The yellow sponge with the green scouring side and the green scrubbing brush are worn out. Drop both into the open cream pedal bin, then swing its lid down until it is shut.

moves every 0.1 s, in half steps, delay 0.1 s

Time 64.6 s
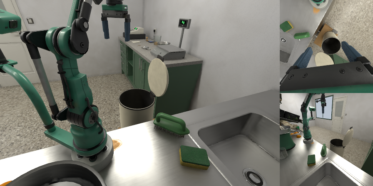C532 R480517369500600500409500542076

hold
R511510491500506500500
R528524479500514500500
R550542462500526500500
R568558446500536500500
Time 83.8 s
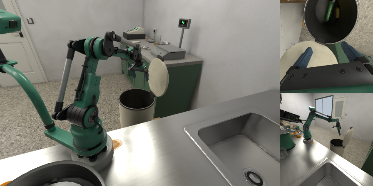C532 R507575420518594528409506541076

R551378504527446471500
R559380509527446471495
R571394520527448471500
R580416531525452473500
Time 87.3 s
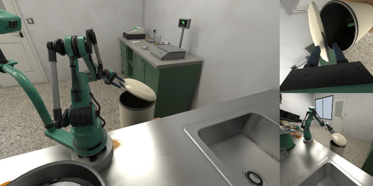C532 R474593413575561526442579479032

R479572492504514481505
R487562495504512483500
R492556497504510485506
R496546496505510487500
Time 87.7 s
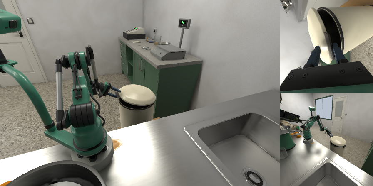C532 R470607411585550520452587487032

R498540498505508489503
R498532498505504491500
R498522500503502492500
R500512500
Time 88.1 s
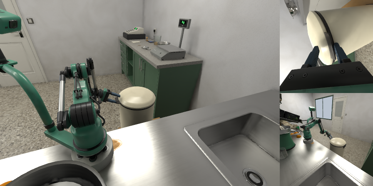C532 R470615410589542518459591492039

R500504500
hold
hold
R477490497502500500508
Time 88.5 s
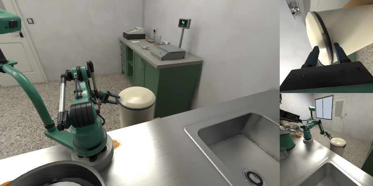C532 R470616410590541517460591492039

R455476493502500500524
R434452490
R432430486500500500537
R444410488
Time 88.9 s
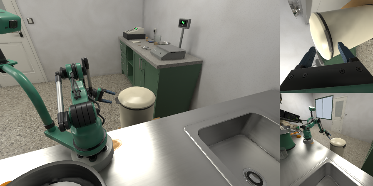C532 R458607408590541518460591493076

R467406494
R481420496
R490442497
R496468498
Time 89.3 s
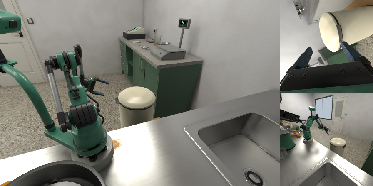C532 R453591407590541517460591493076

hold
hold
hold
R500500500
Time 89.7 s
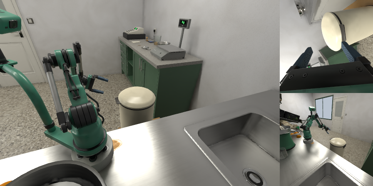C532 R453589407590541518460591493076

hold
hold
hold
hold
